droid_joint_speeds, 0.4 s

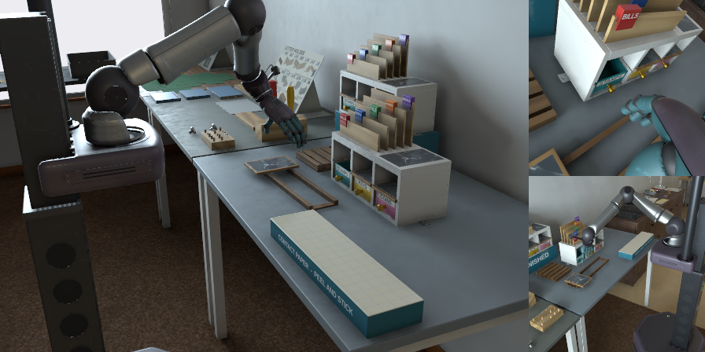R joints -2 65 53 86 91 -76 -34, 573 246 137, 11 18 -98, 53 -85 -10, 96, tips 15 -21 118, 21 115 119, 4 115 120, -13 116 116, -28 113 96. Torso joints 715. Base. Camera -43 -1217 630, 33 87 -36, 93 -36 -3

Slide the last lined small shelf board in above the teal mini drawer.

[-0.63, 0.41, -0.13, -0.87, 0.15, -0.55, 0.33, 0.00, 0.000, 0.000, 0.000, 0.000, 0.000, 0.000, 0.000, 0.000, 0.000, 0.000, 0.000, 0.000, 0.000, 0.000, 0.000, 0.001, 0.000, 0.000, 0.000]
